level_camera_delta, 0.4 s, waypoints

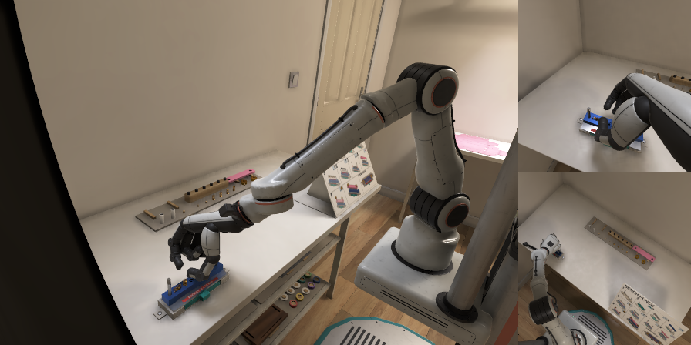R -143 527 567, -31 88 -36, -76 0 65, 9, tips 24 44 154, 25 88 157, 9 61 105, -14 57 94, -30 55 84. Base. Camera 1406, 3 41 91, 100 -7 0

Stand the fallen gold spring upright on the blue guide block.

R487528485500501500501t500500500i500500500m500500499r500500499l500500500 B500500500
